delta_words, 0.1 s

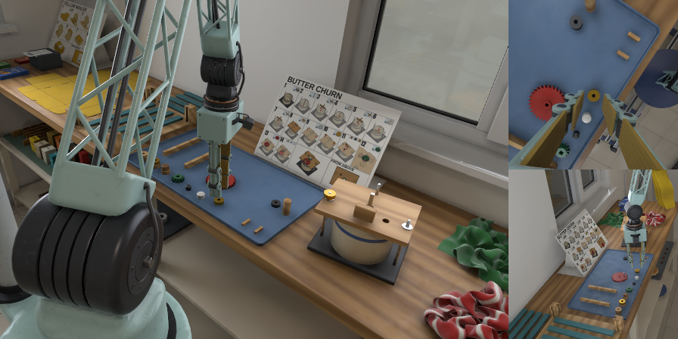R -57 645 944, 0 100 0, -32 0 -95, 40. Base. Camera 716, 3 53 85, 100 -7 0

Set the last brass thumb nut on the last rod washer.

R down 17 near 1 tipaway 0
